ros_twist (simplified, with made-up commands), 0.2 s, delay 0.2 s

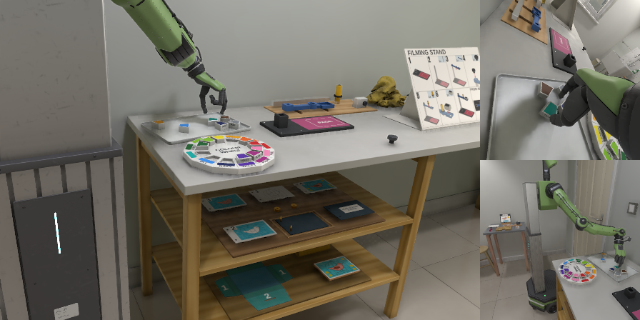R 385 -622 59, -8 2 -100, -53 -85 2, 28, tips 15 17 124, 15 76 126, 6 44 74, -10 40 66. Base. Camera -940 90 488, 78 -49 -38, -51 -86 6

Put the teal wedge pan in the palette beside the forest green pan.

twist: {linear: {x: 0.001, y: -0.002, z: -0.037}, angular: {x: 0.01, y: -0.04, z: 0.00}}
gripper: {position: 0.028}
thumb: {thumb_x: 0.000, thumb_y: 0.000, thumb_z: 0.000}
index: {index_x: 0.000, index_y: 0.000, index_z: 0.000}
middle: {middle_x: 0.000, middle_y: 0.000, middle_z: 0.000}
ring: {ring_x: 0.000, ring_y: 0.000, ring_z: 0.000}
cmd_vel: {linear: {x: 0.000, y: 0.000}, angular: {z: 0.00}}
